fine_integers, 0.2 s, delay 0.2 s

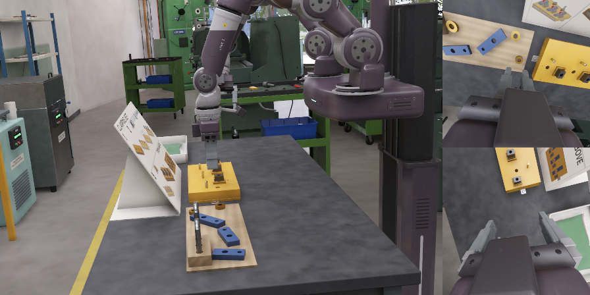R 411 -337 203, 7 48 -87, 100 -3 6, 94. L 452 176 141, -1 -1 -100, 4 -100 0, 22. Base. Camera 445 1486 506, -2 -97 -24, -100 3 -6
41079,-33743,20250,-19829,-19472,-5765,9379,45181,17647,14089,31359,613,-102,2224,0,0,0

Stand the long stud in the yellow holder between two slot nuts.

41073,-33716,20260,-19836,-19479,-5753,9379,45529,26313,15103,31365,631,-115,2224,-19,-2,0
